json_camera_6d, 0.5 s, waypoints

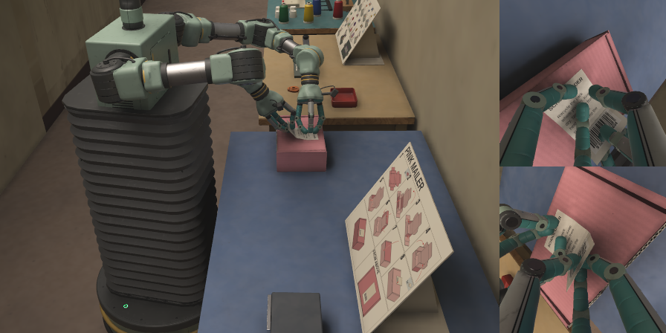R 130 -128 1807, 60 69 42, -80 48 35, 0, tips 0 -13 145, 4 -1 147, -7 0 147. L 203 -124 1805, 0 100 -4, -5 -4 -100, 19, tips 0 17 147, 15 -8 147, -15 -9 147. Base. Camera 980, -4 -84 -54
{"right": {"position": [0.130, -0.128, 1.807], "rotation": [-0.043, 0.544, -0.838, -0.803, 0.481, 0.353], "gripper": 0.000, "thumb": [0.000, -0.013, 0.145], "index": [0.004, -0.001, 0.147], "middle": [-0.007, 0.000, 0.147]}, "left": {"position": [0.203, -0.124, 1.805], "rotation": [0.999, -0.003, -0.048, -0.048, -0.036, -0.998], "gripper": 0.019, "thumb": [0.000, 0.017, 0.147], "index": [0.015, -0.008, 0.147], "middle": [-0.015, -0.009, 0.147]}, "base": [0.000, 0.000, 0.000]}

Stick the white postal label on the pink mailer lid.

{"right": {"position": [0.130, -0.128, 1.807], "rotation": [-0.043, 0.543, -0.838, -0.802, 0.482, 0.353], "gripper": 0.005, "thumb": [0.000, -0.006, 0.142], "index": [-0.013, -0.008, 0.136], "middle": [0.009, -0.005, 0.137]}, "left": {"position": [0.202, -0.110, 1.811], "rotation": [0.999, -0.005, -0.049, -0.049, -0.038, -0.998], "gripper": 0.020, "thumb": [0.000, 0.017, 0.147], "index": [0.016, -0.010, 0.147], "middle": [-0.016, -0.010, 0.147]}, "base": [0.000, 0.000, 0.000]}
